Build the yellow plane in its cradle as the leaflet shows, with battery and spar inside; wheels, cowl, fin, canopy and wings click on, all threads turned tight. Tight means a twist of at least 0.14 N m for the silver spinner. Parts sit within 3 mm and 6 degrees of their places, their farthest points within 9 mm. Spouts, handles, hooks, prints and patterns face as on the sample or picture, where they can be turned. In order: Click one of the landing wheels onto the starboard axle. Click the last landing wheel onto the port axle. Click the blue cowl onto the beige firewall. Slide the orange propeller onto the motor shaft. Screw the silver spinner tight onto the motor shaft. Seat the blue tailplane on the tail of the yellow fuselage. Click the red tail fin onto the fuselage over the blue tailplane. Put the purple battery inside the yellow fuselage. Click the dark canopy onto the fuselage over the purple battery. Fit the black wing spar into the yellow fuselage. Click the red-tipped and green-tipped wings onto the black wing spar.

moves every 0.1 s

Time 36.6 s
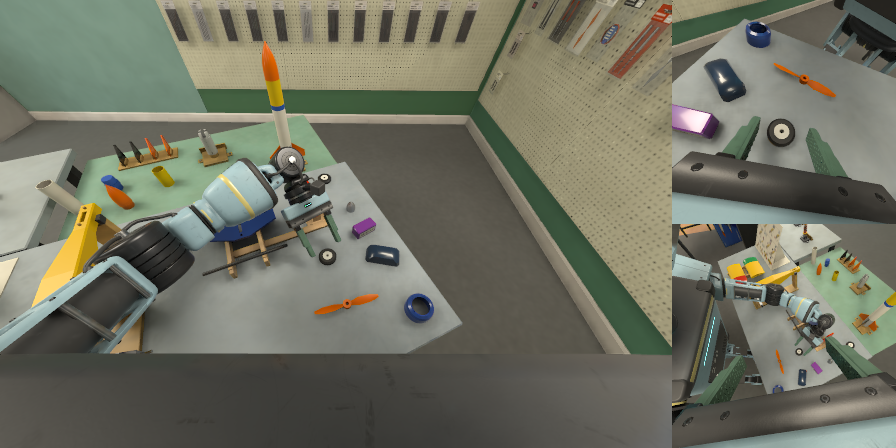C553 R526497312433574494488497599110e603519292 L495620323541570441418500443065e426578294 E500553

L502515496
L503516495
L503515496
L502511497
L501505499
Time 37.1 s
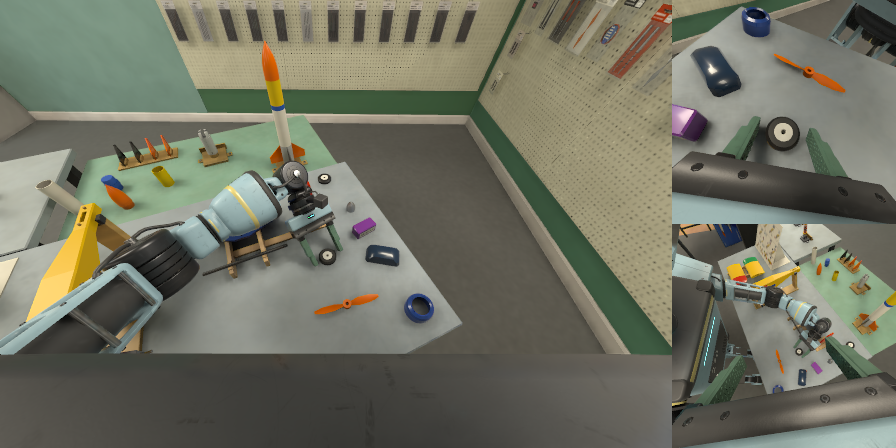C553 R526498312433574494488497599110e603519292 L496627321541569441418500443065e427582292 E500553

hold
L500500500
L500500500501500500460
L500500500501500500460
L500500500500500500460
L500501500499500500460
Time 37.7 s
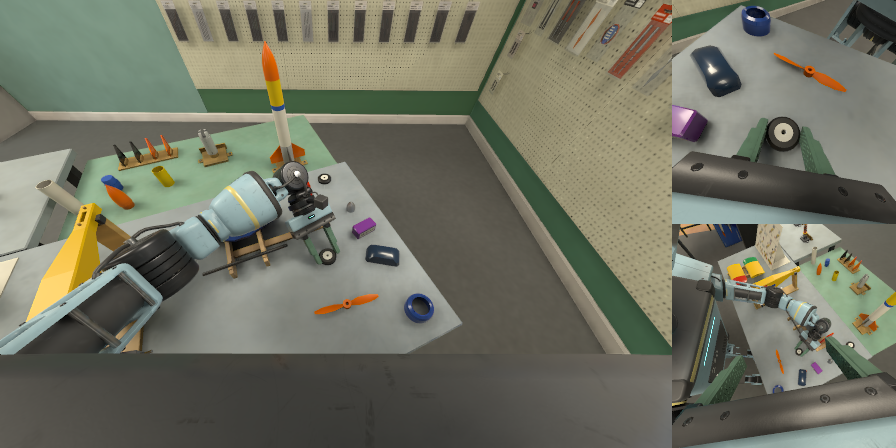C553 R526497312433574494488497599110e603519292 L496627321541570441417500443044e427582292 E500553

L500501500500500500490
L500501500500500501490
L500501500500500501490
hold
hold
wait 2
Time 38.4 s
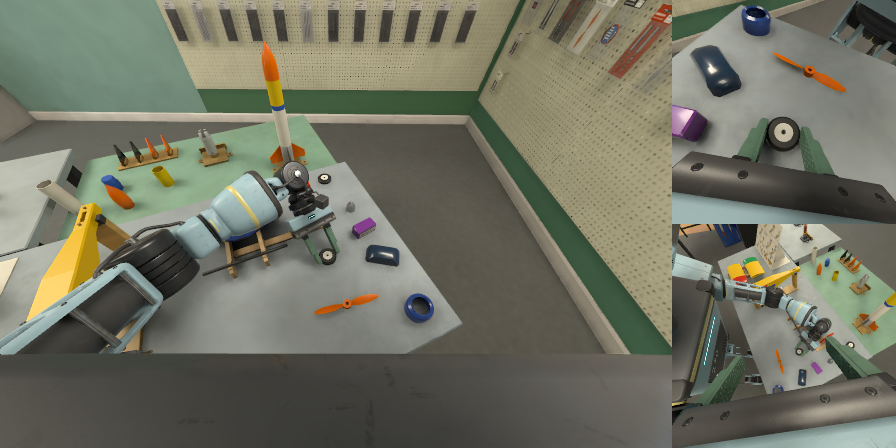C553 R526498312433574494488497599110e603519292 L496627321540570441417500444044e428582293 E500553

R504506504500500500460 L500493500
R508513508500501500460 L500486500499499501500
R514522513500504500460 L500483502497495502500
R519529518500507500500 L500484503495491504500
R522534522500512501500 L500486504494488506500
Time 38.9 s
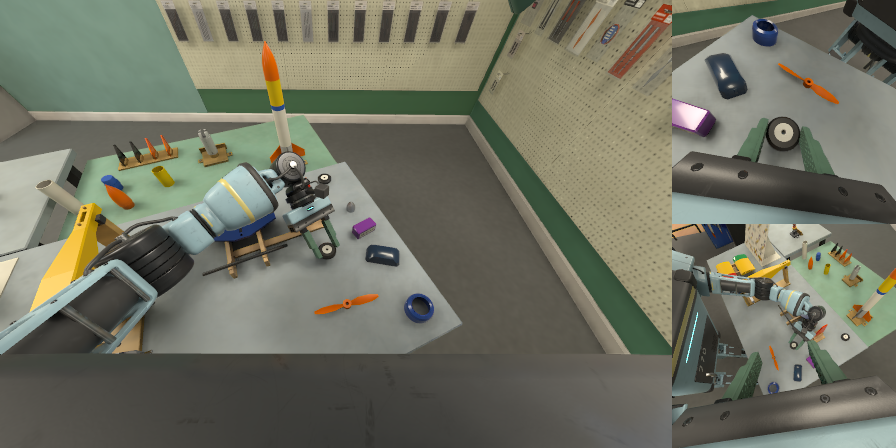C553 R533508319432573499496497600064e609526290 L496620322543569442424493436044e426580293 E500553

R524536524500516501500 L500488504493487508500
R524536524500518501500 L500490503492486508500
R523535524501519501500 L500492503492485508500
R523535524501520500500 L499493504492485508500
R523534523500519500500 L500492505492485508500
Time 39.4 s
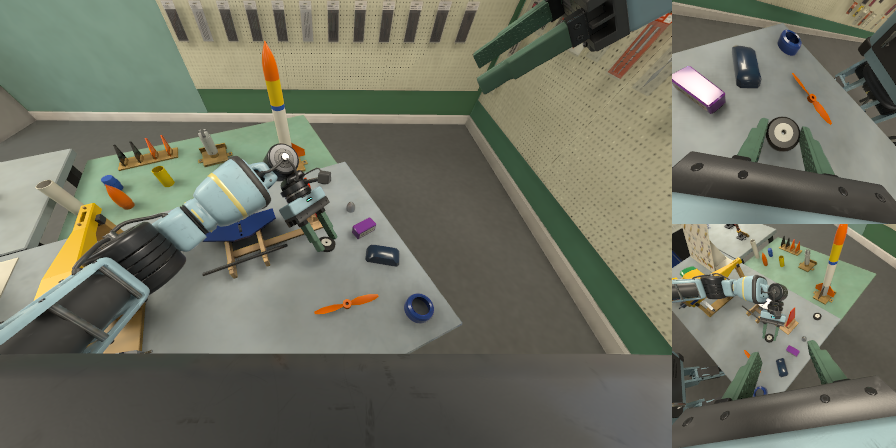C553 R546528332435572524531496595064e623539280 L496615324548568445447472420044e423578293 E500553

R523534523500519501500 L500492504492485508500
R524535524500519501500 L500493504492485508500
R524534523500519501500 L500493504492485508500
R524534523500519501500 L499493505492485508500
R525535523501519501500 L499493505492485508500
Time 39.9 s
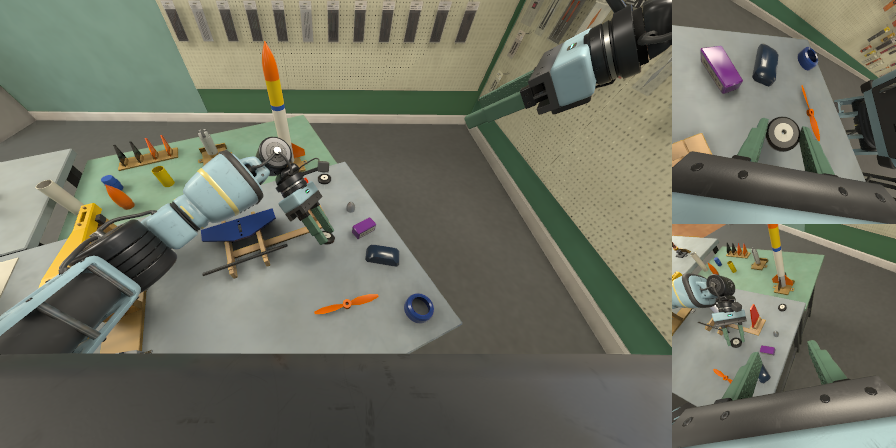C553 R559547345446571546562497578064e631548270 L496611327554568450478454414044e419577293 E500553

R525535523501519501500 L500493505492485508500
R525534522500519501500 L500493504492486508500
R525534522500519501500 L499494505492486508500
R525535522500519501500e504507492 L499494505491485508500
R525534522501519501500 L499493505491485507500
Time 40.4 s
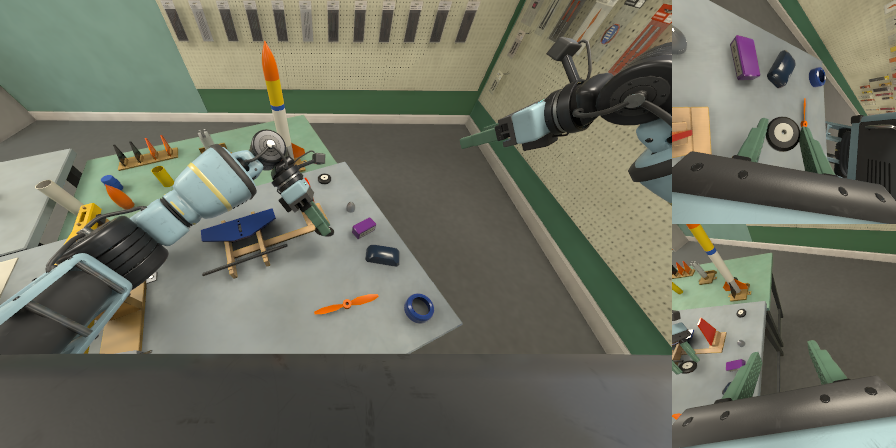C553 R572565356462570561584499554064e635553263 L496608329557568454507441420044e417575294 E500553

R525534522501519501500 L500493505491486507500
R525534521500519501500 L500493505491486508500
R526534521500519501500 L499494505491485508500
R526535521500519500500 L499494505491485507500
R527537522500518500500 L499494505491486506500
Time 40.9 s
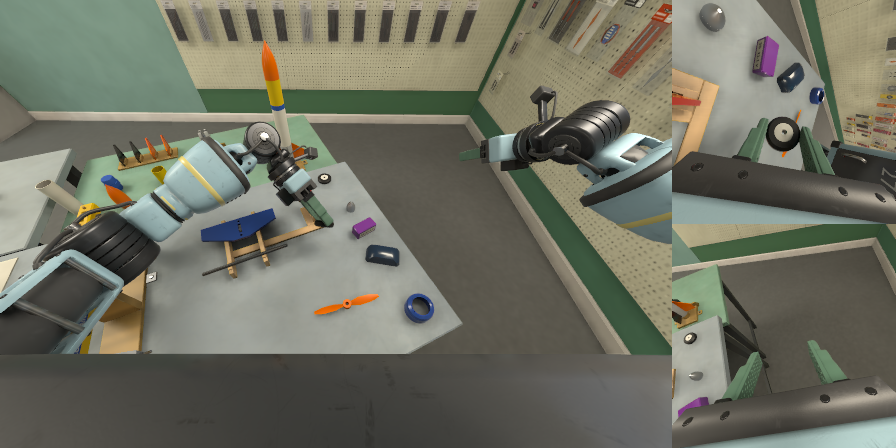C553 R587586370487569571599500517064e633560264 L495604332560569460539431439044e415573294 E500553

R527538522501516501500 L499493505491486506500
R525537520501512501500 L499494505491487506500
R521532518500507500500 L500496504493490505500
R516524514 L500497503494492503500
R510515509500501500500 L500497502496494502500
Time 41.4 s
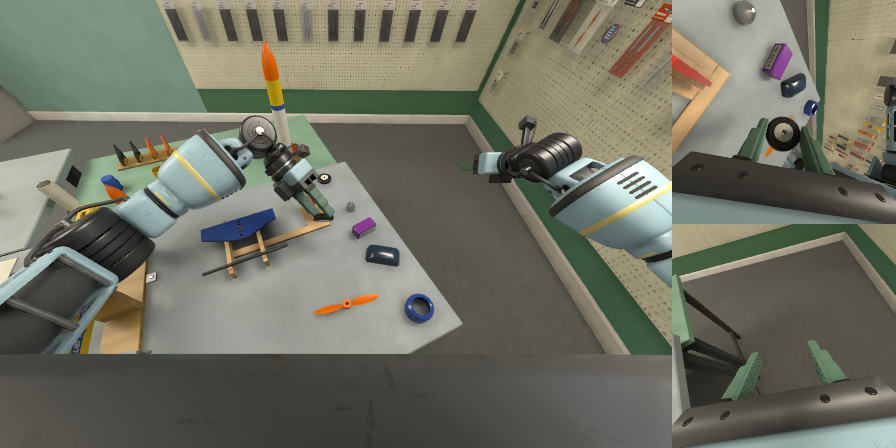C553 R599603379498569573600501502064e628567267 L495601334562569463556428459044e413571294 E500553

R505507504 L500498501498497501500
hold
hold
R500500500
L500500500500499501500
L500499501498497502500
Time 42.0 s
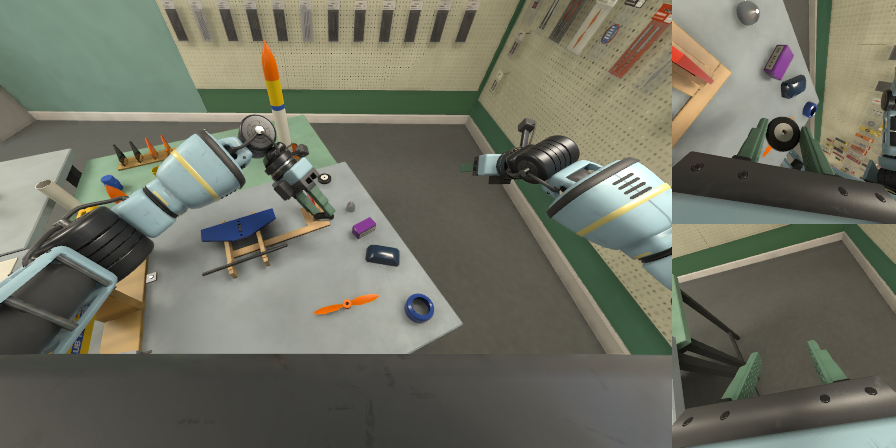C553 R600604380498568573600501501064e627568267 L495601334562569463558428462044e413570294 E500553

L499497502496495502500
L499496503495492503500
L499496504494490504500
L499495505492488504500
L499494505490486505500
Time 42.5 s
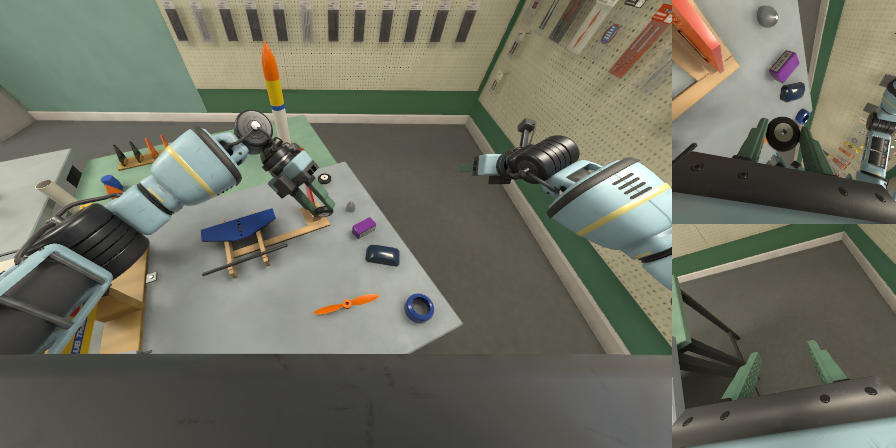C553 R600604380498568573600501501064e627568267 L495598336564569467568429483044e412569295 E500553

L499494506490485505500
L500494506490485505500
L500493506490485505500
L499493506490485504500
L499494505489485504500
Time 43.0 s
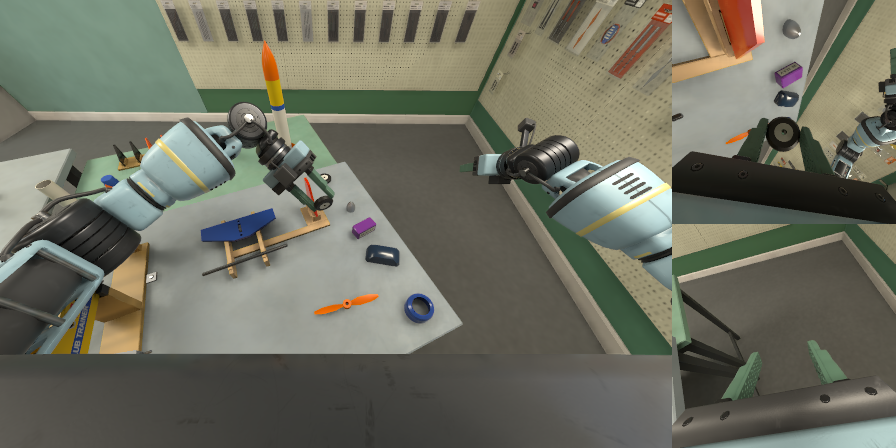C553 R600604380498568573600501501064e627568267 L494595340567569472574435518044e410567295 E500553

L499494505489485504500
L499493506490485504500
L499493506490485503500
L499493506490484503500
L499494506490484503500
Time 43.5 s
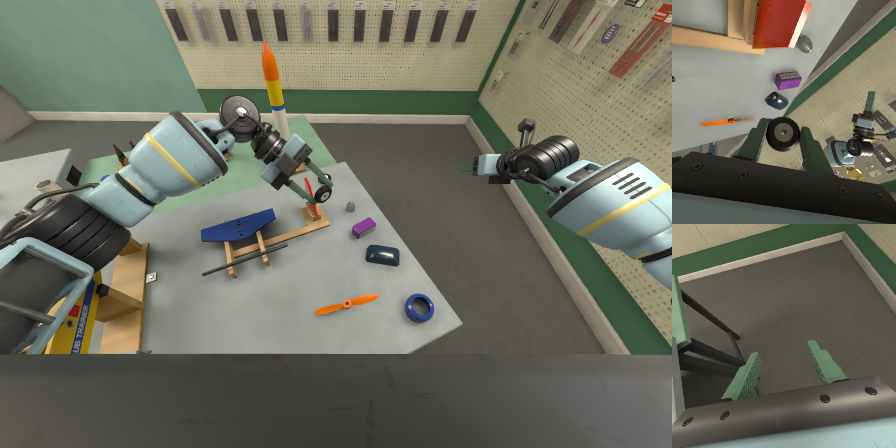C553 R600604380498568573600501501064e627568267 L494591343570569480567447551044e408564295 E500553

L499494507490485503500
L499495507489485503500
L499494506489485503500
L499494506489485502500
L499494506489485502500
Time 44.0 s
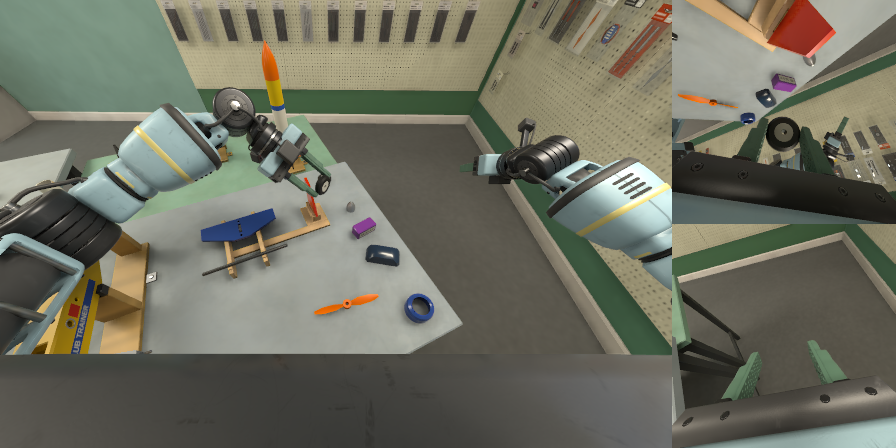C553 R600604380498568573600501501064e627568267 L493588346571569486553461576044e406562295 E500553

L499494506490484502500
L499494506490484503500
L499494506489485503500
L499494507489485502500
L498494507489485502500
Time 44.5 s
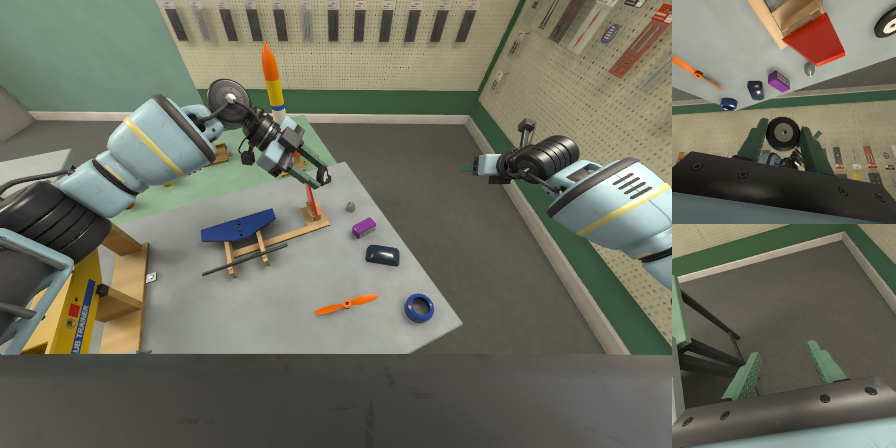C553 R600604380498568573600501501064e627568267 L493585350571570494525483595044e404559295 E500553

L498493507490485503500
L498491508490485503500
L498490510491487502500
L498489511493489501500
L498488511495493501500
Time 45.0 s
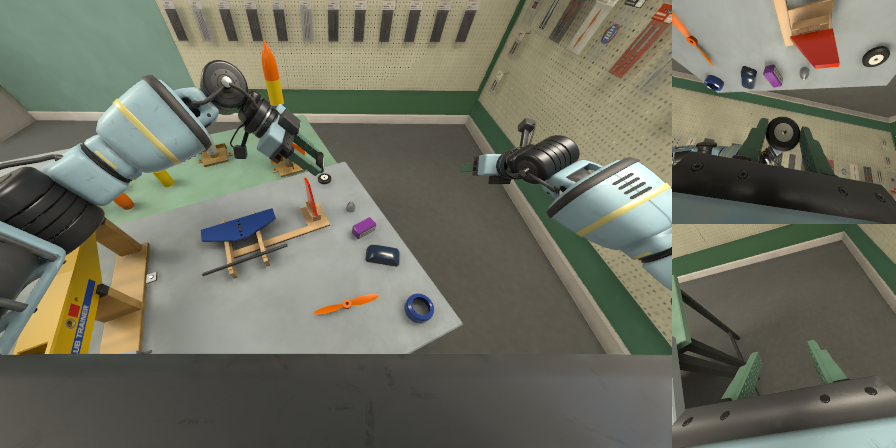C553 R600604380498568573600501501064e627568267 L491579355570572500501499600044e405554296 E500553

L497488511
L498492507
hold
hold
B500500501
B499504507
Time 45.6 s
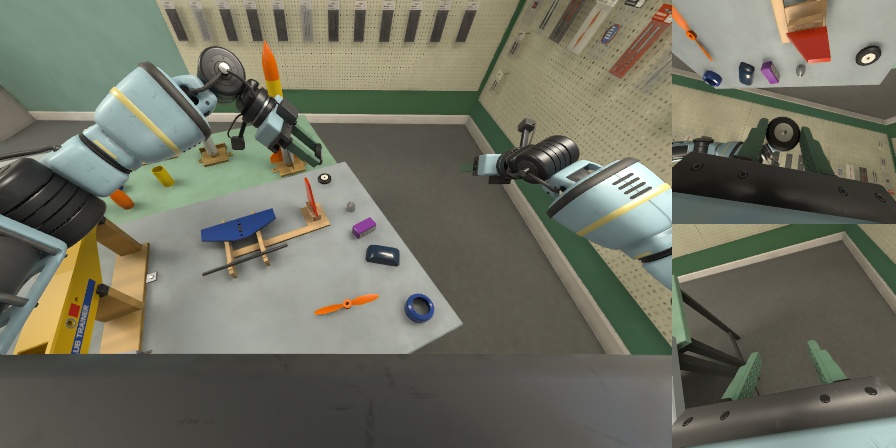C553 R600604380498568573600501501064e627568267 L491576358569572500500500600044e407552297 E500553

B498510520
L498500500 B497517534
B495524546
B494529555
R499499499 B493531561
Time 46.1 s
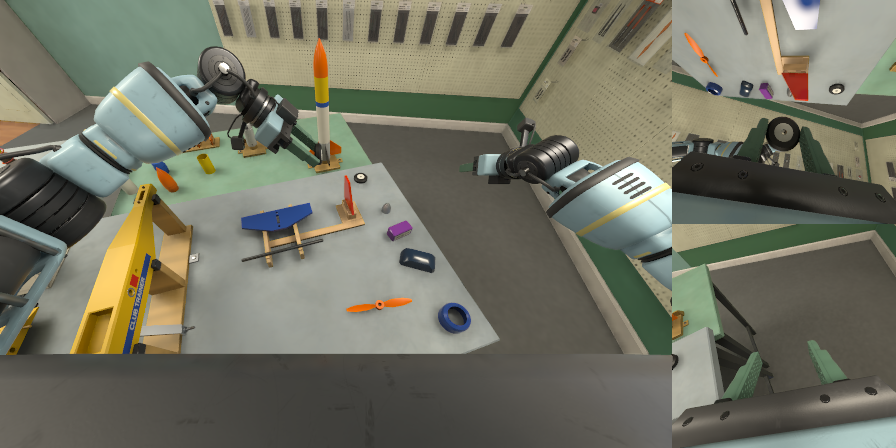C553 R599604380498569573600501502064e624568270 L490577358569572500500500600044e403552295 E500553

B492532564
B493531563
B494529557
B495525549
B496519538
